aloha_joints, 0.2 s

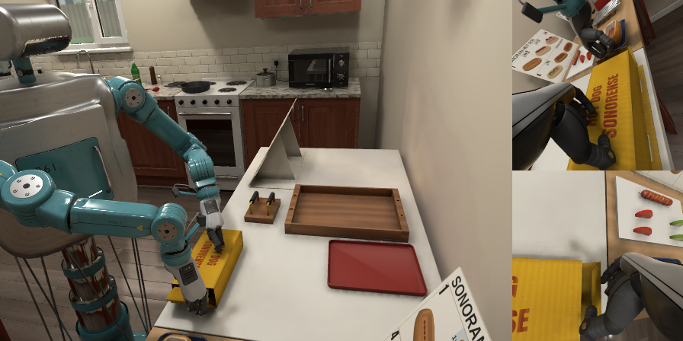R joints 68 -18 -80 28 58 -75 58, 481 80 52, -52 8 -85, 84 -13 -53, 29, tips 16 17 107, 16 77 108, 6 43 74. L joints -1 41 -15 122 33 -64 9, 385 243 60, 1 0 -100, -91 41 -1, 28, tips 16 -17 107, 16 -76 108, 6 -43 75. Torso joints 416. Base. Camera 1086 -250 670, -66 63 -41, 71 70 -7
[-0.023, 0.713, -0.269, 2.135, 0.570, -1.116, 0.149, 0.29, 0.016, -0.017, 0.107, 0.016, -0.076, 0.108, 0.006, -0.043, 0.075, 1.191, -0.322, -1.392, 0.496, 1.019, -1.310, 1.009, 0.30, 0.016, 0.017, 0.107, 0.016, 0.077, 0.108, 0.006, 0.043, 0.074, 0.416, 0.000, 0.000, 0.000]

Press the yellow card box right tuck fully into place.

[-0.037, 0.707, -0.275, 2.112, 0.565, -1.092, 0.141, 0.33, 0.018, -0.014, 0.108, 0.015, -0.078, 0.109, 0.007, -0.044, 0.074, 1.208, -0.361, -1.382, 0.431, 1.033, -1.296, 0.859, 0.30, 0.016, 0.017, 0.107, 0.015, 0.077, 0.107, 0.006, 0.043, 0.075, 0.416, 0.000, 0.000, 0.000]
